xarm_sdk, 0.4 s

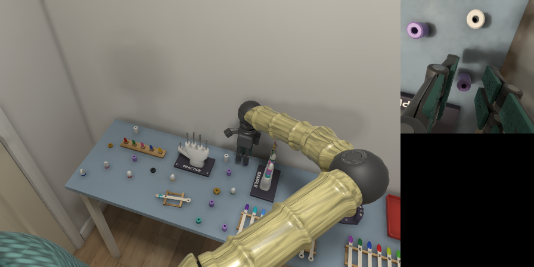R 761 -453 835, 0 0 -100, 96 -27 0, 32. Base. Camera -42 -338 1824, 67 5 -74, 8 -100 0
arm.set_servo_cartesian([760.8, -453.5, 835.0, 179.8, 0.1, 74.2])
arm.set_gripper_position(243)
base.move(0.0, 0.0, 0.0)

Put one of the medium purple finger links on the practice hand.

arm.set_servo_cartesian([760.2, -453.6, 813.9, 179.6, 0.2, 74.2])
arm.set_gripper_position(106)
